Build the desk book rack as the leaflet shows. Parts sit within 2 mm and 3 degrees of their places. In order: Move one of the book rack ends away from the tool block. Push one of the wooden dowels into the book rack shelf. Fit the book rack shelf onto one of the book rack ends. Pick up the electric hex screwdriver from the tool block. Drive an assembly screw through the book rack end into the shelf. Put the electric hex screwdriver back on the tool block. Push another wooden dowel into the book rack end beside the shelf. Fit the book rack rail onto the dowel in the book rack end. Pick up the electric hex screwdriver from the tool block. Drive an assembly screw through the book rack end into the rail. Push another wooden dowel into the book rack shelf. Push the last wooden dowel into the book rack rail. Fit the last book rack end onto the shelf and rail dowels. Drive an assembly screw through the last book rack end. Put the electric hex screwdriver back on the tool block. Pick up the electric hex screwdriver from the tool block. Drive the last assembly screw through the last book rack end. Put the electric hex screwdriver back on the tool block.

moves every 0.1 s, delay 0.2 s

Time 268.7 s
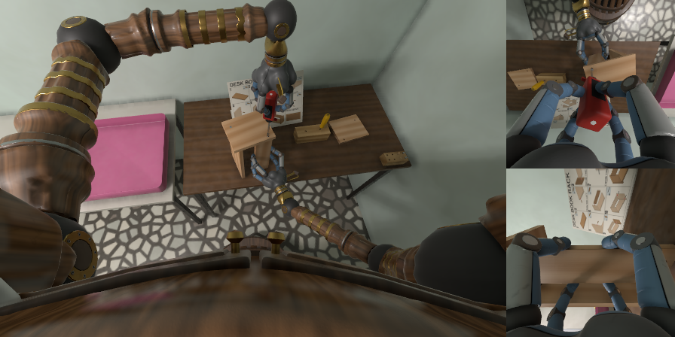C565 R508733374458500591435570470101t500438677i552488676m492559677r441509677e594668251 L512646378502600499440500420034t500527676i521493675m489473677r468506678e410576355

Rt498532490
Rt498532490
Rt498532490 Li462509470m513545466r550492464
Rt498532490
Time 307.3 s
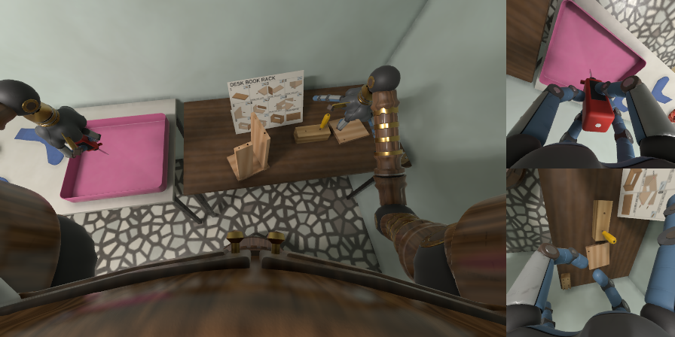C565 R594684391501597526557478579020t500480663i646500657m500520662r354500657e604658278 L344666354483597519490518402031t500525675i515488672m479475676r466513679e326577242

R514520483494500500500e517493492 Lt505470479r555493457
R514520483494501501500e516494491 Lt505470480
R514519482494501501500e515494491 Lt505470480
R512519481495501501500e514495491 Lt505470480
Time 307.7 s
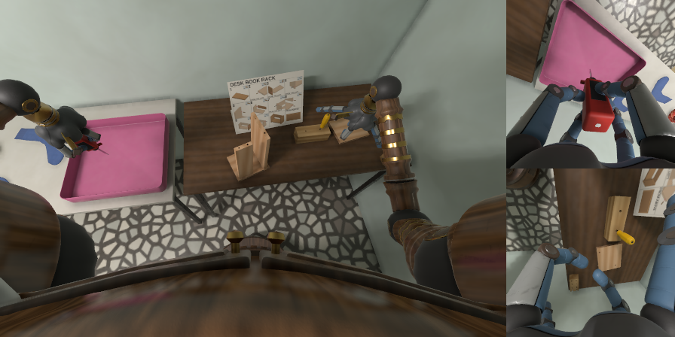C565 R600693384501598517558485580020t500480663i646500657m500520662r354500657e611656273 L344666354483597519490518402031t500525675i515488672m479475676r466513679e326577242

R512517482495501500500e513495491 Lt505470480
R512516482495501501500e511495493 Lt505470480
R511515482495501501500e510495493 Lt505470480
R510514483495502501500e509496493 Lt505470480
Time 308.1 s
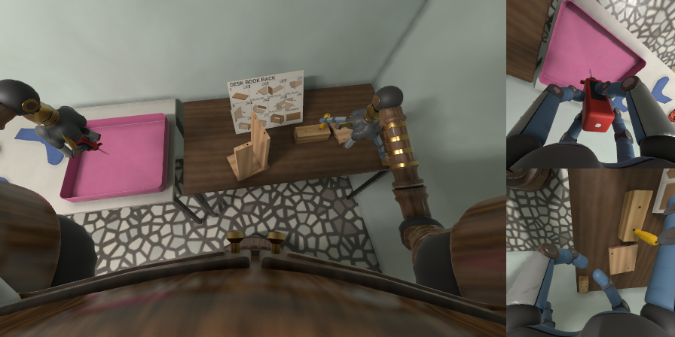C565 R605701376501600510559492580020t500480663i646500657m500520662r354500657e616655268 L343666354483597519490518402031t500525676i515488672m479475676r466513679e326577242

R509513484496502500500e508496494 Lt505470480
R508511486497501500500e507497495 Lt505470480
R507509487497501501500e506497496 Lt505470480i474510483
R506508489497501501500e505497497 Lt505470480
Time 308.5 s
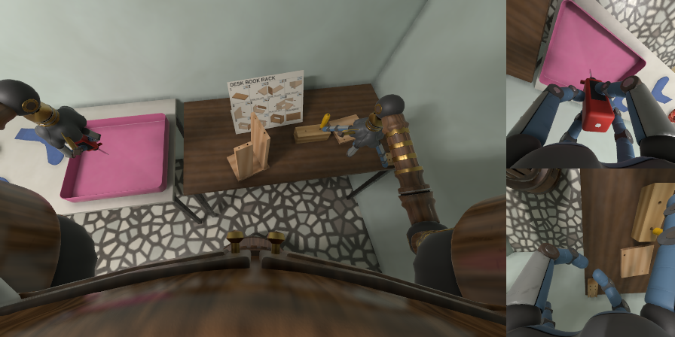C565 R608707370501600504561496579020t500480663i646500657m500520662r354500657e619653264 L343666354483597519490518402031t500525676i515488672m479475676r466513679e326577242

R505507491e503498498 Lt505470480i474510482r555494457
R504504493498500500500e502498500 Lt505470480
R503502495e502498501 Lt505470480
Lt505470480
